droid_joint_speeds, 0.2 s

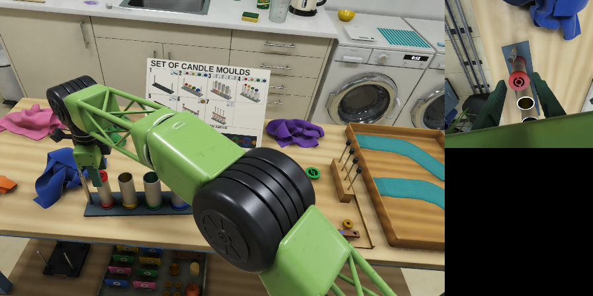R joints -19 60 44 0 76 -47, 1081 346 130, 0 0 -100, 91 -40 0, 50. Torso joints 570. Base. Camera 475 374 760, 60 -41 -68, -50 -86 8

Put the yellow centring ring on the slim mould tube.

[0.03, -0.14, 0.05, 0.00, 0.10, -0.03, 0.37, 0.000, 0.000, 0.000, 0.00]
